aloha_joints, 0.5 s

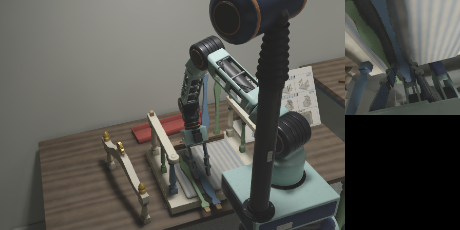R joints -19 62 -9 93 17 57 -1, 388 113 60, -51 0 -86, 0 -100 0, 38. Torso joints 426. Base. Camera -749 570 1169, 79 -24 -56, -32 -95 -5
[-0.338, 1.089, -0.154, 1.623, 0.305, 0.988, -0.012, 0.28, 0.426, 0.000, 0.000, 0.000]

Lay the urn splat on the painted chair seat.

[-0.393, 0.815, -0.203, 1.908, 0.301, 0.612, -0.018, 0.40, 0.426, 0.000, 0.000, 0.000]
